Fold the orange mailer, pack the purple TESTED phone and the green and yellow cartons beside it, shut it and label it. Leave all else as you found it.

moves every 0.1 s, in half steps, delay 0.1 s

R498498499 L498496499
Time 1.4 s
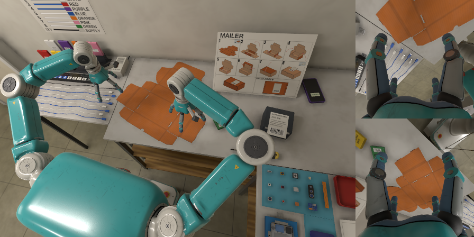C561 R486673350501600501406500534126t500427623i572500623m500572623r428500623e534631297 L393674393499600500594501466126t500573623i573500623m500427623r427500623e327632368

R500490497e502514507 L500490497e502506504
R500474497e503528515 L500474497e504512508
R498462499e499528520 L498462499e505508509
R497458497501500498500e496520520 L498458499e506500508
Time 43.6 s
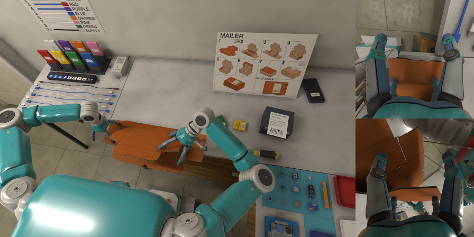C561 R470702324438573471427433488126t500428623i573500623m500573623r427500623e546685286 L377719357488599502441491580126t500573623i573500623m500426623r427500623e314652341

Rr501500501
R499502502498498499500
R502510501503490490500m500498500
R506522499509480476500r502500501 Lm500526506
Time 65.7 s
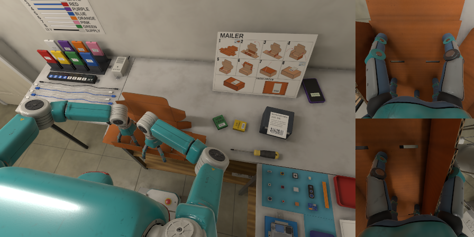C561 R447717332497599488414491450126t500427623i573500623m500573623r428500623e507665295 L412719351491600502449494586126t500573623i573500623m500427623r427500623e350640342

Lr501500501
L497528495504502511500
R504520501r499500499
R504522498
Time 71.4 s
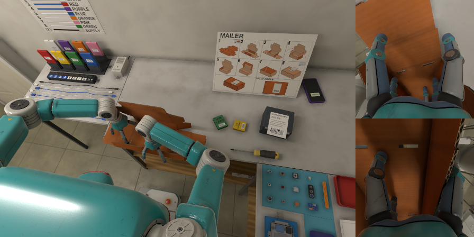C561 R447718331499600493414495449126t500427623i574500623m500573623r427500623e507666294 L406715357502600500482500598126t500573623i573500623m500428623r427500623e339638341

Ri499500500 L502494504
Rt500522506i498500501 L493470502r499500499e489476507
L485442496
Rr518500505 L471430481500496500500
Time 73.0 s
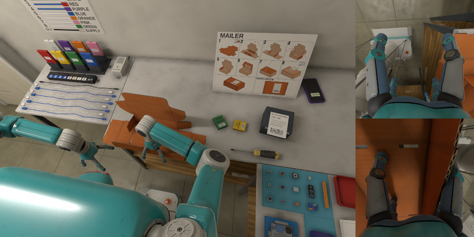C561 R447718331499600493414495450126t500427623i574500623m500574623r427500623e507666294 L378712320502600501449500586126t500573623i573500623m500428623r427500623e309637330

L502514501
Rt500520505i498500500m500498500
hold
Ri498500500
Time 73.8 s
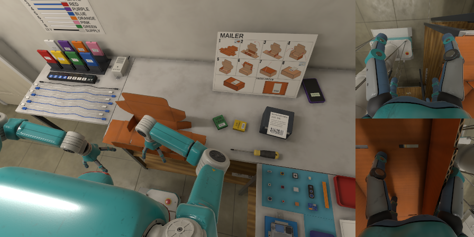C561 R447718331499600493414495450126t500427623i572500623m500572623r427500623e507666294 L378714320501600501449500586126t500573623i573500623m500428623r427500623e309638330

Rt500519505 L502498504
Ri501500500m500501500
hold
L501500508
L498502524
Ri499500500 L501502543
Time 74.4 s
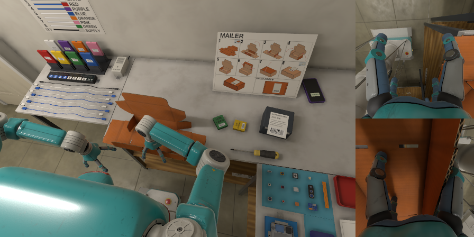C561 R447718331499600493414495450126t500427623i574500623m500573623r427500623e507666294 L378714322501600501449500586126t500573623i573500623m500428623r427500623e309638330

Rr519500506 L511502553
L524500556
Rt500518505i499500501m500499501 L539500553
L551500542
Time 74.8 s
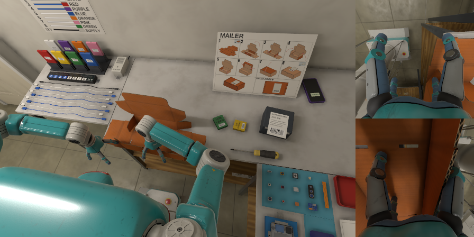C561 R447718331498600493414495450126t500427623i573500623m500574623r427500623e507666294 L381715332501600501449500586126t500573623i573500623m500428623r429500624e314637333

Rm500498501 L561502527r498500499
L565502509
Rm500498500r518500505 L560502493r497500498
Ri498500500m500498500 L556502479r493500497e549512512
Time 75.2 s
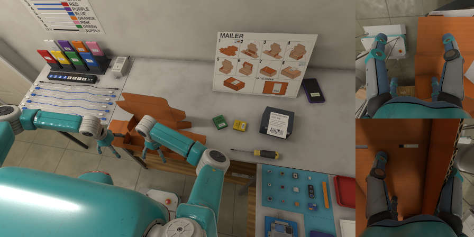C561 R447718331498600493414495450126t500427623i574500623m500573623r428500624e508666294 L394715337501600501449499586126t500573623i573500623m500428623r434500626e326640337

Rt500518505 L544502472r492500496
Ri498500500r518500504 L530502473r494500497
L520502475498500499500r495500498
L512500482
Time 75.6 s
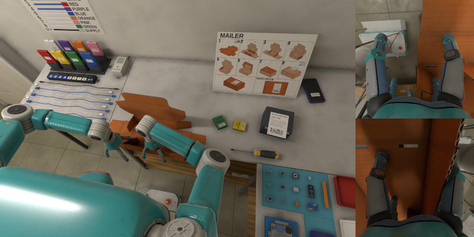C561 R447718331498600493414495450126t500427623i572500623m500571623r428500623e507666294 L402716331502600501449500586126t500573623i573500623m500428623r426500622e333643338

Rt500517505
Rm500501500 L498500506r501500501
L487498523
L474496535r503500501
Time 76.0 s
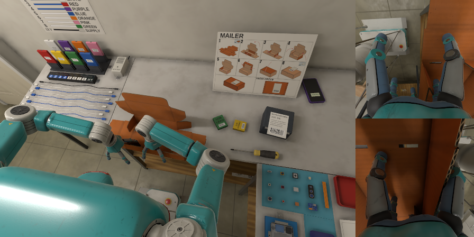C561 R447718331499600493414495450126t500427623i572500623m500572623r428500623e507666294 L403716330502600501449500586126t500573623i573500623m500428623r423500621e332642338

Ri500500501 L458496538r503500501
L447496529r503500501
L440496516
L449498505
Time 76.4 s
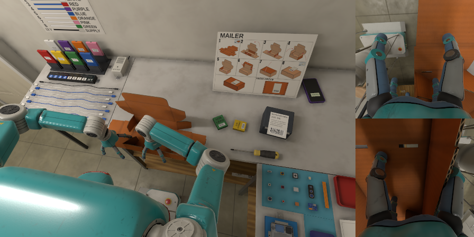C561 R447718331499600493414495450126t500427623i573500623m500573623r428500623e507666294 L393715337502600501449500586126t500573623i573500623m500428623r426500623e322638336

Rt500516504r517500505 L473500501
hold
L500498503
hold
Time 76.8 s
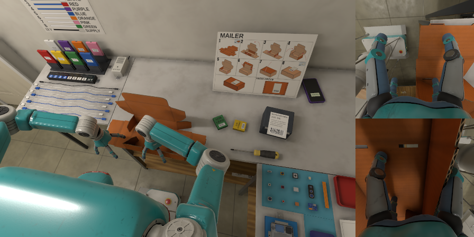C561 R447718331498600493414495450126t500427623i574500623m500573623r427500623e507666294 L387715337502600501449500586126t500573623i573500623m500428623r427500623e318637335

Rr517500506 L495502496501498498500
Rt500516505i497500501 L481508482503494490500
L468514463507488482500
L461518453511484478500
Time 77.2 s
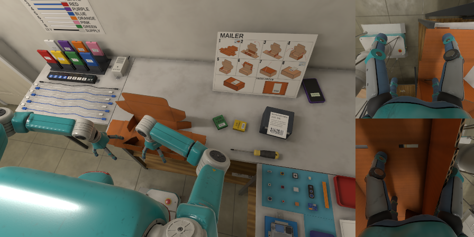C561 R447718331498600493414495450126t500427623i573500623m500573623r428500624e507666294 L384717332509600504445501583126t500573623i573500623m500428623r427500623e311638331

Rm500499501r517500505 L465522448513480475500
L474524447515478476500
Ri499500500 L484526453515478479500
Rr517500504 L497532469517478480500
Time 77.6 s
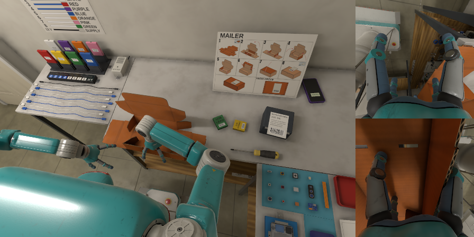C561 R447718331498600493414495450126t500427623i572500623m500574623r428500624e507666294 L378722321524595517433504574126t500573623i573500623m500428623r427500623e298645317

Rm500498500 L507540485519480480500
Rr516500504 L513546500522482479500
Rm500498500 L515546507522484479500
L515544507520486482500
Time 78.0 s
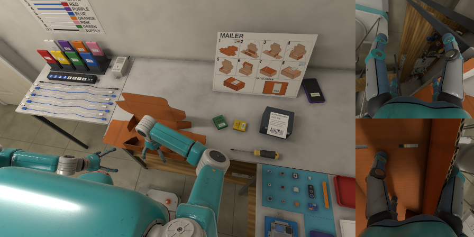C561 R447718331498600493414495450126t500427623i572500623m500572623r428500623e507666294 L381731320535587536424504565126t500573623i573500623m500428623r427500623e295657304

Ri501500500 L515534513516488487500
L514520530
L512510539
L509498539
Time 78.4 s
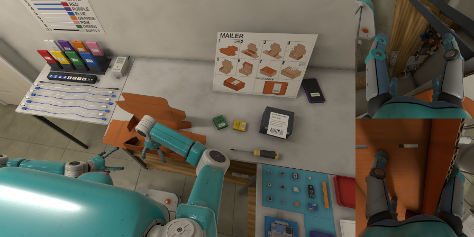C561 R447718331498600493414495450126t500427623i574500623m500572623r428500623e507666294 L384737325538582543421504561126t500573623i573500623m500428623r427500623e298663301

Rt500515504m500501500 L507490529498502499500
L501484521497508495500
Ri498500501 L499478517492512491500
Rr516500504 L500472513486514486500r497500499
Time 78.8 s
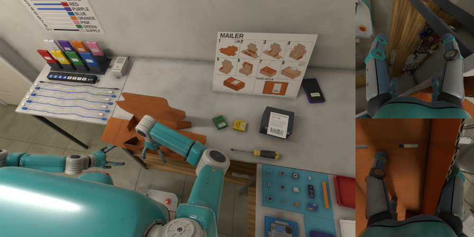C561 R447718331498600493414495450126t500427623i574500623m500573623r428500623e507666294 L384734329543581539424509564126t500573623i573500623m500428623r430500624e297658305

L504466511480514483500r496500499
L504462514479512488500
Rt500515505i498500501 L507458514478510492500r496500498
L513456513478510498500r497500498
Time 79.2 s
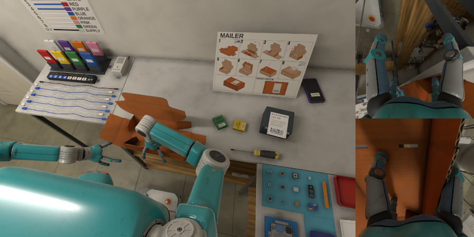C561 R447718331498600493414495450126t500427623i573500623m500573623r428500623e507666294 L385727331553581523431526568126t500573623i573500623m500428623r427500624e295646313

L514452514482512503500
L510444519486518507500
Rm500499501r515500505 L506436521491526508500
L511430522492530504500e540390559
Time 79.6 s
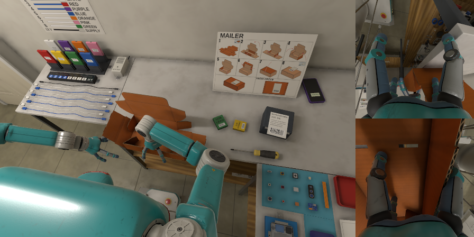C561 R447718331499600493414495450126t500427623i573500623m500573623r428500623e507666294 L386716333552585507439531573126t500569624i573500623m500428623r428500623e300629325

L521428528493530499500
L530444517490524497500r496500499
L535456514489520494500e541450529
L526472509492514494500r497500499e524478515
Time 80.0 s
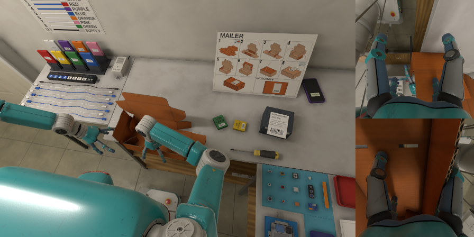C561 R447718331498600493414495450126t500427623i573500623m500573623r428500623e507666294 L392703337554584492453537580126t500573623i573500623m500428623r426500623e309611335

Rt500514504 L512490505
Rm500498500
L502500501r499500499
L503498503t500497500i497500500m500502500r503500500
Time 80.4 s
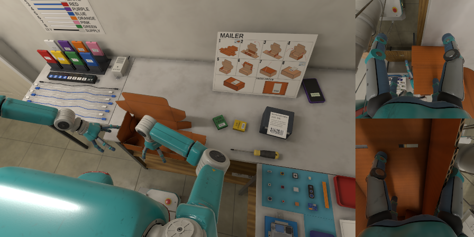C561 R447718331498600493414495450126t500427623i573500623m500572623r428500623e507666294 L394702338555583490456539581126t500573623i573500623m500428623r425500622e310610335

L523496513494506498500t500489500i489500500m500510500r512500501
L548492524488510495500t500488500i488500500m500511500r514500501
Ri498500500 L560496528488508498500t500490499i489500499m500511499r513500500
L560506531492504504500t500493499i489500499m500510499r511500499
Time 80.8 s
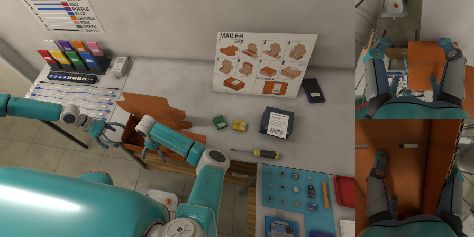C561 R447718331498600493414495450126t500427623i572500623m500572623r428500623e507666294 L402701342556581482461545580109t500561623i561500623m500439624r441500624e315615338

L553510530501502514500t500494500i489500500m500511500r511500500
Rm500501500 L543512530508502525500t500495500i489500500m500511500r505500500
L537512525513502531500t500495500i494500500m500505500r505500500e597456530
Ri501500500r514500505 L530514520516500534500t500494500i495500500m500505500e605450524
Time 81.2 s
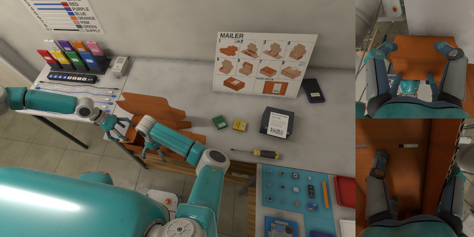C561 R447718331498600493414495450126t500427623i571500623m500573623r428500623e507667294 L411703347543589485456535583090t500554623i549500623m500450623r453500623e332611344

L524514515516500537500t500496500m500502500r502500500
Rt500513504 L520516511516500537500t500494501i485500499m500515499r513500500
L512518507512500533500t500485499i473500495m500528495r525500496
Rr514500504 L509518508509500530500t500480497i470500492m500531492r528500493
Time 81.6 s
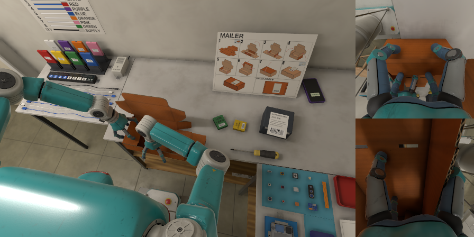C561 R447718331498600493414495450126t500427623i573500623m500573623r428500624e507666294 L415706350520598495451514586072t500546623i538500622m500460623r462500622e351604346

Rm500499501 L502520510507500526500t500501500i509500501m500492501r491500501
Ri499500501 L503524513505498519500i514500502m500480503r479500503
L497530513503498513500t500512501i517500502m500473503r471500503
L488532508502500510500t500505500i510500500m500480500r484500500
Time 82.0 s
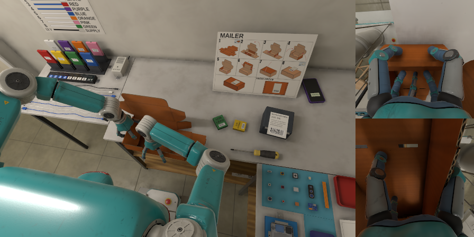C561 R446718331498600493414495450126t500427623i574500622m500574623r428500624e507666294 L415710351505600498449504586079t500546623i546500624m500454623r454500624e360607346

Rm500497501 L485520509502500510500t500501500i501500500m500488499e517508498
Ri497500502r513500504 L485510506m500495500
Ri496500502m500497501 L488504505502498504500i497500500m500501500r502500500
Rm500497501 L492504506502498504500m500508501r504500501
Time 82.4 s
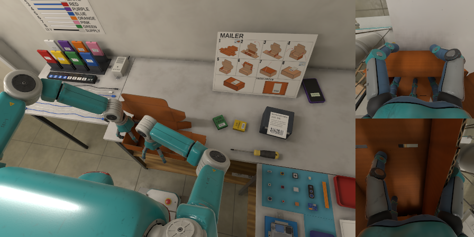C561 R446718331498600493414495450126t500426623i575500622m500573623r428500623e507667294 L413713352502600499449501586091t500547623i548500623m500443623r444500622e362607346

Ri495500502 Lm500510501r507500501
Ri495500502 Lm500511500r508500501
Rr513500503 L493502505m500512500r509500501
Rm500499500 Lm500513500r510500501
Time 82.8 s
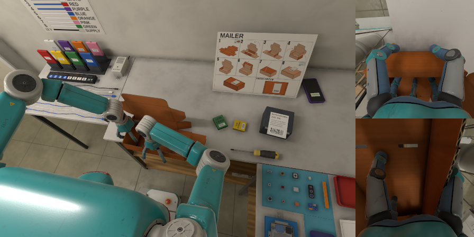C561 R446718331498600493414495450126t500426623i573500623m500572624r428500623e507667294 L413713352501600500449501586087t500547623i547500623m500447623r447500623e363607346

Lm500513500r511500500
Ri496500502 L492502509504500501500t500497500i493500500m500502500r501500500
Rm500501500r513500504 L491504514511500496500t500491500i488500500m500499500r499500500
L490504518518498494500t500490500i488500500r497500500
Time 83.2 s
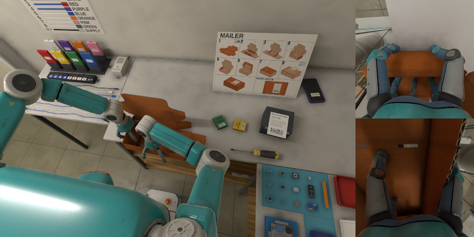C561 R446718331499600493414495450126t500426623i573500623m500572623r427500623e507666294 L413713353503600503449499586084t500544623i542500623m500447623r449500623e362606346

L493504521522498492500t500489500i488500500
Ri495500502r513500505 L496504520526498490500t500490500i495500500m500502501
L498504519527498489500t500495500i495500500m500503501
L496504517527498489500t500498499i497500499m500506501r502500500
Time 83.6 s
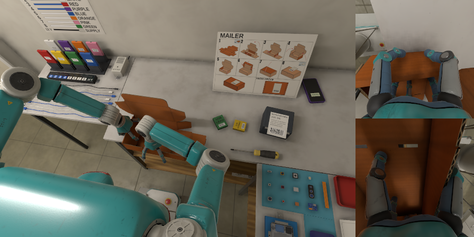C561 R446718331498600493414495450126t500426623i573500623m500573623r427500623e507666294 L413713356511597520448488584079t500532623i533500623m500439622r447500623e363603345

L498504519530498489500t500492497i486500496m500521501r516500499
Ri496500501 L499504520533498488500t500483493i475500489m500536498r530500495
L499504517533496488500t500476489i467500482m500548492r540500489
Rm500498501 L494504516534496487500t500480491i473500485m500545490r532500489
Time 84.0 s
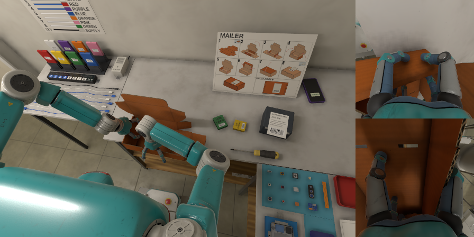C561 R446718331498600493414495450126t500426623i571500624m500573623r427500623e507666294 L414713358519590540445476580056t500519618i521500619m500450622r467500621e358609346

L496502515534496487500t500489495i476500488m500537492r520500493
L497504513536494488500t500493497i480500491m500530495r514500496e491550498
Ri499500501 L497506513537494486500t500496498i484500493m500525497r509500497e498552496
Ri500500501r513500504 L497506513533494488500t500499500i487500495m500520499r503500499
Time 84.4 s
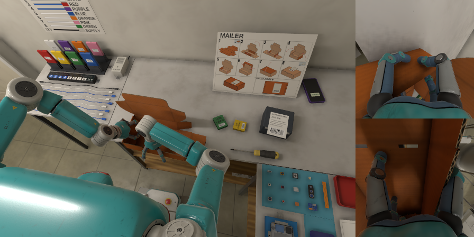C561 R446718332498600493413495450126t500426623i570500624m500573623r427500623e507666294 L414712358526575560440464571050t500516618i520500620m500453622r472500621e355618346

R508532491 L499506514521496494500t500501501i490500497m500516500r499500501
Ri499500500 Lt500503502i493500498m500513501r495500502
Rt500514504i499500500 Lt500504502i495500499m500511501r493500502
Lt500505502i497500499m500509501r492500501
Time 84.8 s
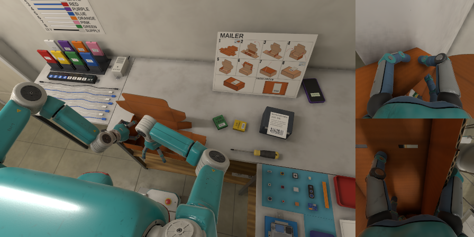C561 R446718332498600493413495450126t500426623i572500623m500572623r427500623e507666294 L414712358528570566438461568054t500519620i521500621m500452622r469500622e355621346

Rr514500504 L509508520506500502500t500499499i491500496m500515499r501500499
L533508535504510501500t500490495i480500490m500529496r515500495
L549506538502516501500t500484491i472500484m500537491r525500490
L495500496500496500500t500487493r520500492
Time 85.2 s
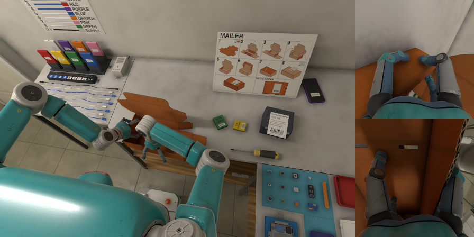C561 R447718332499600493413496451126t500426622i572500623m500572624r424500622e508666294 L417712363531570564442460571049t500517619i523500621m500455622r475500620e356620346

R499530489m500501500r517500506 Lr515500494
Rt500516505r516500505 L492502491
Rt500517505m500501499r516500505
Rt500517506
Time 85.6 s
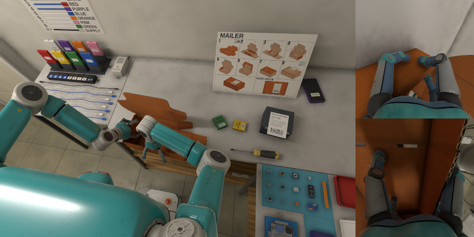C561 R447718331498600493414495450126t500424622i572500623m500573624r426500623e508666294 L415712360529570565439461569046t500516619i521500621m500458623r475500620e355621346

Rt500518506
L499504502502500501500
Rt500519506 L497506503503502500500
Ri500500501r517500505 L497508503504502501500
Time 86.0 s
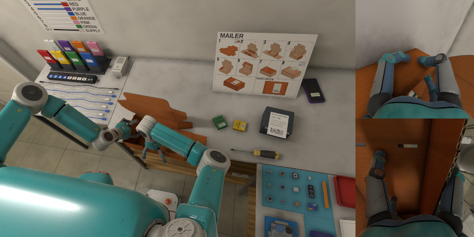C561 R447718331498600494414495450126t500425622i572500623m500573623r426500623e508666294 L415712360529570565439461569046t500516619i521500621m500458623r475500620e355622346

Rt500520506 L496510505
hold
Rr517500506
Rt500521506
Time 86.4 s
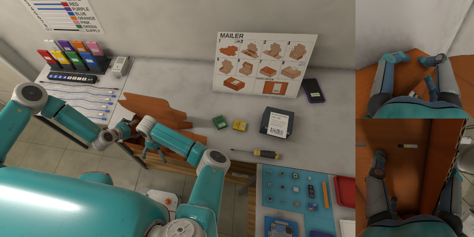C561 R447718331498600494414495450126t500425622i574500623m500573623r426500623e508666294 L415712361529569566439460569045t500516619i521500621m500458623r475500620e355622346

Rr518500506
Ri497500500
Rt500521506
Rt500522506
